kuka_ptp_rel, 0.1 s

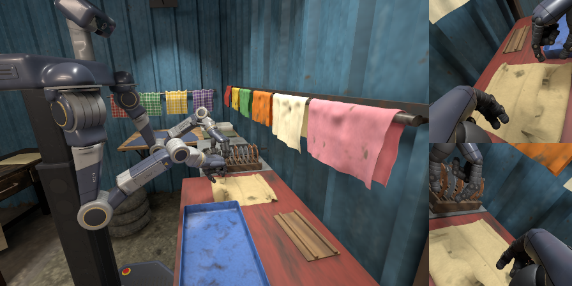R joints 34 2 -48 114 15 -62 -9, 465 -50 916, 24 20 -95, 86 40 30, 17, tips 15 25 125, 16 69 125, 6 44 74, -9 40 66, -21 39 59. L joints 26 27 -24 96 45 -91 -31, 495 134 933, -4 -16 -99, -70 71 -8, 30, tips 15 -24 124, 24 -69 125, 6 -70 125, -10 -40 66, -22 -39 60. Torso joints 611. Base. Camera 384 -801 1290, 9 95 -29, 99 -11 -5

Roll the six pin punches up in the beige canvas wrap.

R: GRIP(20.1)
R: SET_thumb({thumb_x -0.1, thumb_y -4.6, thumb_z 0.5})
R: SET_index({index_x 0.1, index_y 4.9, index_z 1.0})
R: SET_middle({middle_x -0.2, middle_y 0.1, middle_z 4.2})
R: SET_ring({ring_x -0.5, ring_y -0.8, ring_z 2.1})
L: GRIP(29.7)
